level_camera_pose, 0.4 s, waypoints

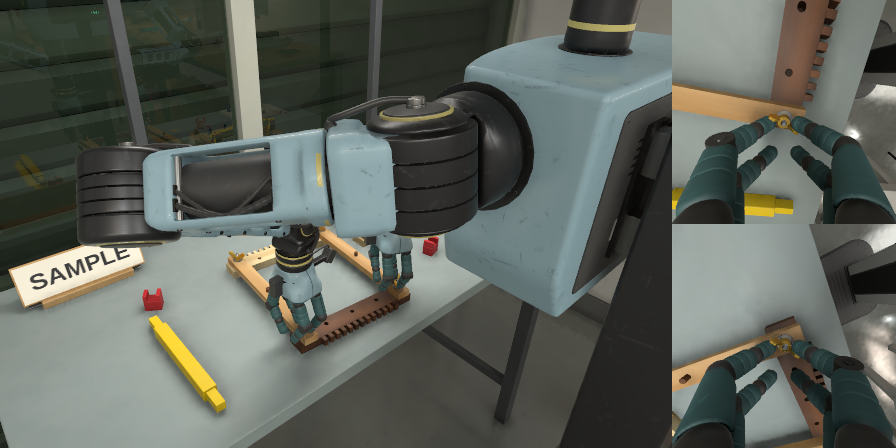R 108 588 793, 0 100 0, 27 0 -96, 15, tips 19 -16 131, 19 16 131, -19 15 131, -19 -16 131. L -64 588 655, -1 100 0, 72 0 -69, 15, tips 19 15 131, 19 -16 132, -19 -15 131, -19 15 131. Base. Camera 641, 0 50 86, 100 -1 0
R527647448500600500527500404015t500500500i500500500m500500500r500500500 L484647414499600500572500431015t500500500i500500500m500500500r500500500 B500500500

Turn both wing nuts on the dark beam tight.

R529644445500600500588500453013t501501500i500498499m500500499 L488643413500600500600500504014i500502499
